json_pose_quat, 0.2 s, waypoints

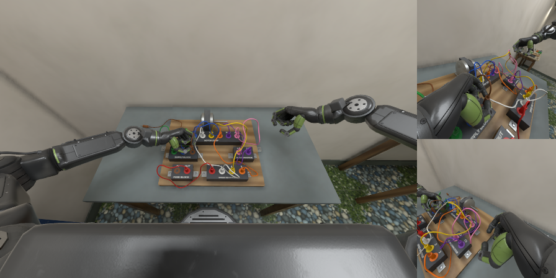R 429 -263 151, -25 54 -80, 91 40 -1, 12, tips 17 28 106, 17 66 108, 6 44 74, -10 41 66, -21 39 60. L 388 65 80, -37 -71 -59, -86 51 -8, 1, tips 18 -34 108, 19 -57 109, 7 -45 63, -10 -44 55, -22 -42 50. Base. Head 0 56. Camera 93 -1 587, 56 0 -83, 0 -100 0
{"right": {"position": [0.429, -0.263, 0.151], "rotation": [0.265, -0.519, -0.795, -0.169], "gripper": 0.012, "thumb": [0.017, 0.028, 0.106], "index": [0.017, 0.066, 0.108], "middle": [0.006, 0.044, 0.074], "ring": [-0.010, 0.041, 0.066], "little": [-0.021, 0.039, 0.060]}, "left": {"position": [0.388, 0.065, 0.080], "rotation": [0.372, 0.426, -0.785, 0.253], "gripper": 0.001, "thumb": [0.018, -0.034, 0.108], "index": [0.019, -0.057, 0.109], "middle": [0.007, -0.045, 0.063], "ring": [-0.010, -0.044, 0.055], "little": [-0.022, -0.042, 0.050]}, "base": [0.000, 0.000, 0.000], "head": [0.002, 0.979]}

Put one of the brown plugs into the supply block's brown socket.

{"right": {"thumb": [0.017, 0.028, 0.107], "little": [-0.021, 0.039, 0.059]}, "left": {"position": [0.388, 0.066, 0.076], "rotation": [0.375, 0.423, -0.784, 0.256], "gripper": 0.000, "thumb": [0.021, -0.062, 0.087], "index": [0.025, -0.031, 0.088], "ring": [-0.011, -0.043, 0.056], "little": [-0.021, -0.041, 0.050]}, "head": [0.002, 0.976]}
